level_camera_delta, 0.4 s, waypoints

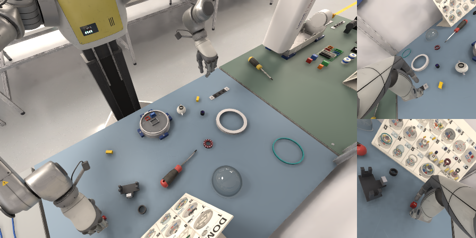R -290 683 87, 0 100 0, 67 0 -75, 15, tips 15 29 134, 17 72 135, 7 47 81, -11 43 72. L 98 561 673, 0 100 0, -59 0 81, 9, tips 16 -32 135, 16 -69 136, 7 -47 80, -11 -44 71. Base. Camera 705, -3 81 59, 100 4 0

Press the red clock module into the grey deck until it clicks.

R500500500500500500493t501504500i500495500m500500500r500500500 L500500500500500500501t500501500i500500500m500500499r500500500
